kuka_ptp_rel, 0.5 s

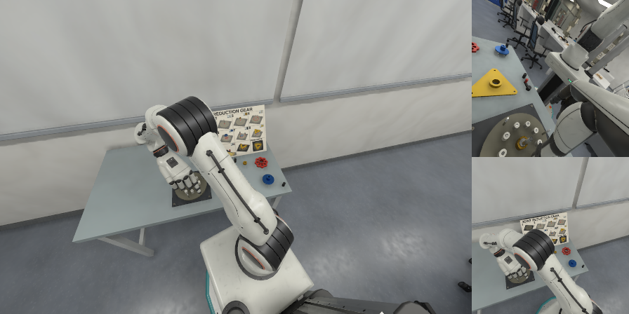R joints -21 36 92 -142 -112 38, 475 144 116, -6 -2 -100, -94 -34 6, 83, tips 21 -4 178, 28 140 179, 8 60 120, -14 57 94, -30 55 84. Torso joints 542. Camera 10 122 804, 56 -30 -77, -47 -88 0

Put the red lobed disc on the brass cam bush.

PTP_REL {A1 0.20, A2 0.03, A3 0.04, A4 0.17, A5 0.05, A6 0.22}
GRIP(96.1)
SET_thumb({thumb_x -0.6, thumb_y -0.5, thumb_z -0.1})
SET_index({index_x -4.4, index_y -1.8, index_z -0.1})
SET_middle({middle_x 0.8, middle_y -0.7, middle_z -5.6})
